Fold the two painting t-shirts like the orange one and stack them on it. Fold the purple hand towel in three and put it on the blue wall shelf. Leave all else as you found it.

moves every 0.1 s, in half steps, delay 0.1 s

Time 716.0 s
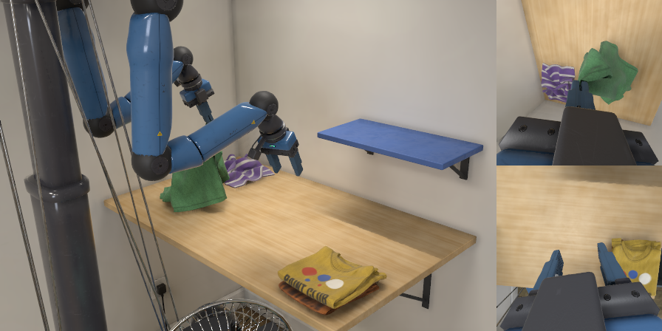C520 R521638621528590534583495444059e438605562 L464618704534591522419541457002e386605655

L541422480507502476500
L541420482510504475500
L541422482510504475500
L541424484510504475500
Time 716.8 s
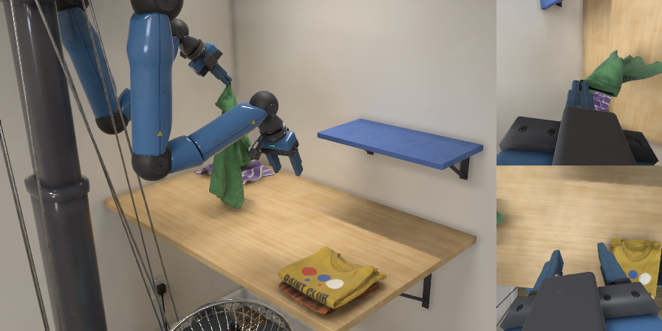C520 R521638621528590534583495444059e438605562 L481585697565570530438572469002e395604657

L529438492511506479500
L527442492509504481500
L525444491509504483500
L522450493509506483500
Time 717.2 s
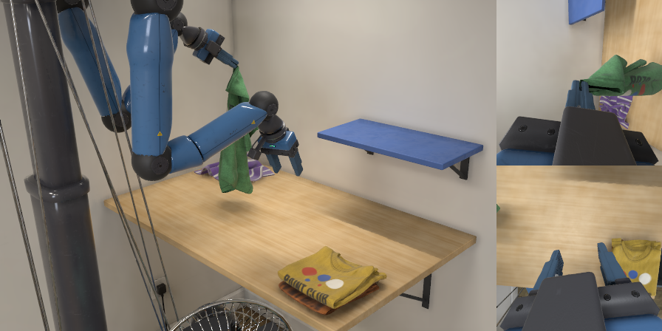C520 R521638621529590534583495444059e438605562 L487572696575557532448582477002e399603658

L518456495507504484500
L514462497507504486500
L512468497505504488500
L508482496502502494500
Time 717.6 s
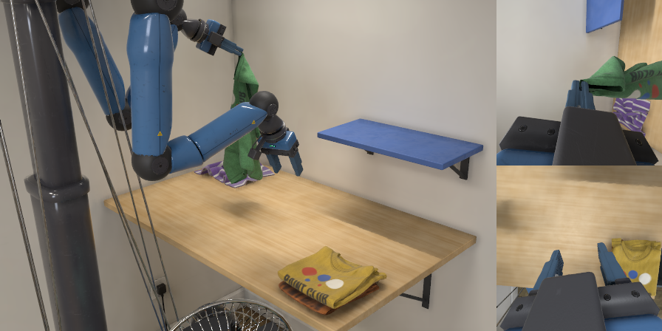C520 R521638621528590534583495444059e438605562 L491564695582548532456588482002e401602659

L502494498
hold
hold
hold
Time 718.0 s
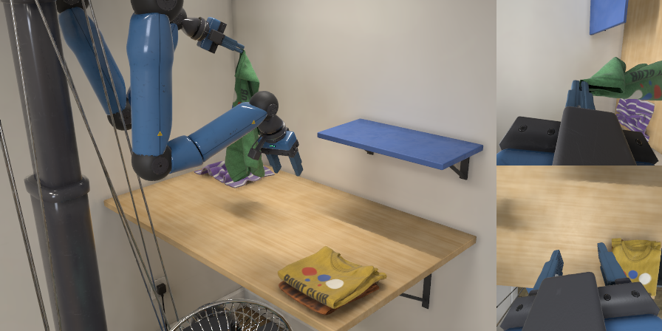C520 R521638621528590534583495444059e438605562 L491563695582547532456588483002e402602659

hold
hold
L500498500
hold
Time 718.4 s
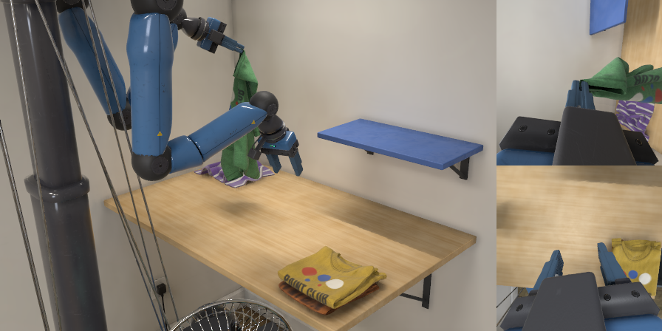C520 R521638621528590534583495444059e438605562 L491563695582547532456588483002e402602659

hold
hold
hold
hold
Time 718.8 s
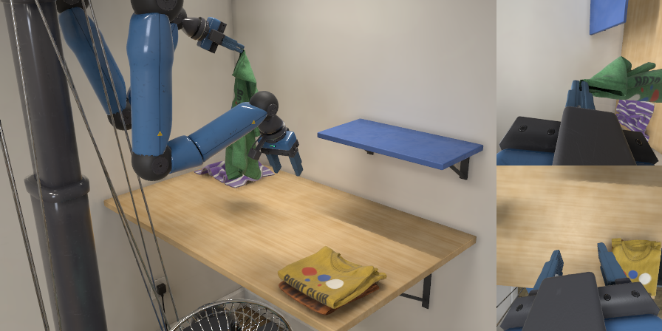C520 R521638621528590534583495444059e438605562 L491563695582547532456588483002e402602659

hold
hold
hold
hold
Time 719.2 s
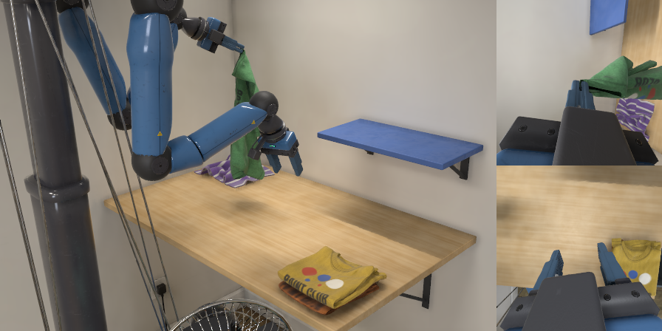C520 R521638621528590534583495444059e438605562 L491563695582547532456588483002e402602659

hold
hold
hold
hold
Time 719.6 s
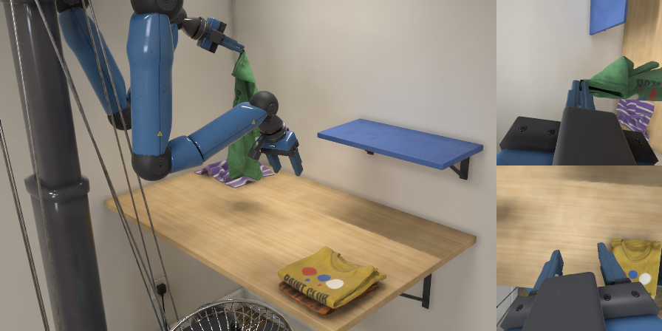C520 R521638621528590534583495444059e438605562 L491563695582547532456588483002e402602659

hold
hold
hold
hold
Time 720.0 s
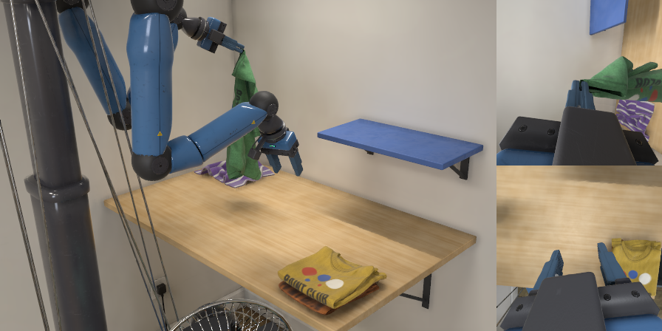C520 R521638621528590534583495444059e438605562 L491563695582547532456588483002e402602659

hold
hold
hold
hold
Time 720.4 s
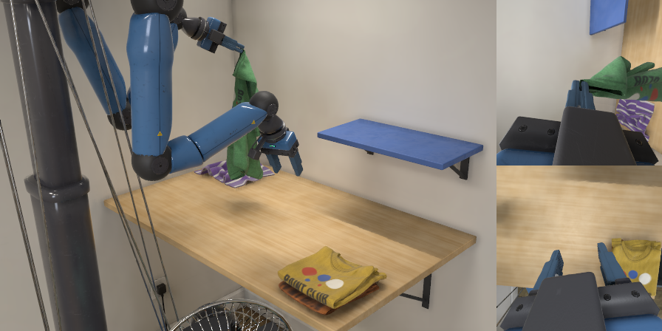C520 R521638621528590534583495444059e438605562 L491563695582547532456588483002e402602659

hold
hold
hold
hold
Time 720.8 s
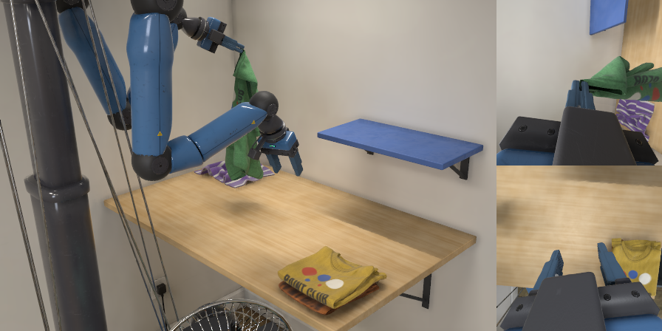C520 R521638621528590534583495444059e438605562 L491563695582547532456588483002e402602659

hold
hold
hold
hold
